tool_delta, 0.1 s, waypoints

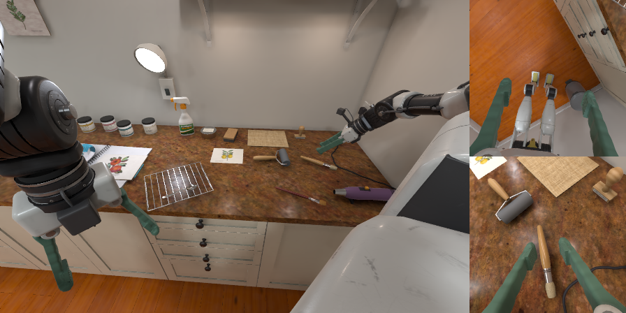R 407 508 741, -49 80 34, 57 0 82, 41. L -211 333 171, 0 100 0, 75 0 66, 124. Camera 597, 0 60 80, 100 0 0

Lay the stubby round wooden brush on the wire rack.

R498499506500500500501 L500500500
